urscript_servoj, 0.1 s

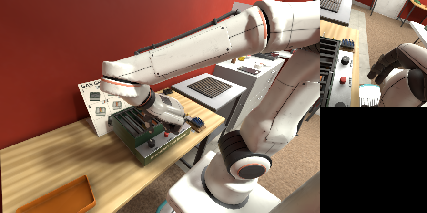R joints -45 -12 126 -65 122 123, 322 95 1019, 17 -11 -98, -40 -92 3, 60, tips 21 26 177, 34 107 178, 9 107 178, -14 57 94, -30 55 84. Torso joints 459. Base. Camera 37 399 1401, 58 -58 -57, -67 -74 7
servoj([-0.7838, -0.2019, 2.2062, -1.1300, 2.1373, 2.1488])
rq_move(142)
set_thumb([0.021, 0.026, 0.177])
set_index([0.034, 0.107, 0.178])
set_middle([0.009, 0.107, 0.178])
set_ring([-0.014, 0.057, 0.094])
set_little([-0.030, 0.055, 0.084])
set_torso([0.459])
set_base([0.000, 0.000, 0.0000])

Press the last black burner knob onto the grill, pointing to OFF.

servoj([-0.7995, -0.2247, 2.1875, -1.1779, 2.2238, 2.0955])
set_base([0.000, 0.000, -0.0002])
